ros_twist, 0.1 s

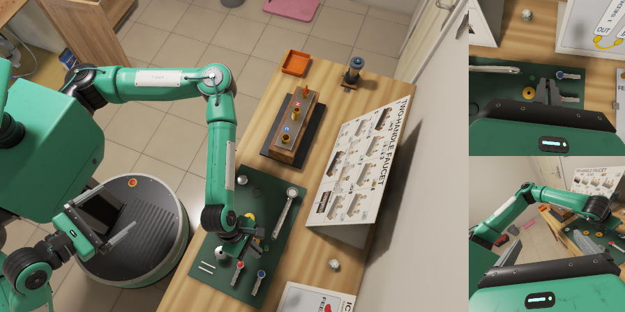R 389 -55 1180, 27 90 -35, 91 -36 -23, 110. L 710 27 905, 51 -5 -86, -8 -100 1, 6. Base. Camera 798 -145 1937, -24 38 -90, 91 40 -7

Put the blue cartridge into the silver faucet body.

right_twist: {linear: {x: 0.000, y: 0.000, z: 0.000}, angular: {x: 0.00, y: 0.00, z: 0.00}}
right_gripper: {position: 0.110}
left_twist: {linear: {x: -0.038, y: 0.153, z: 0.153}, angular: {x: 0.00, y: -0.01, z: -0.09}}
left_gripper: {position: 0.000}
cmd_vel: {linear: {x: 0.000, y: 0.000}, angular: {z: 0.00}}
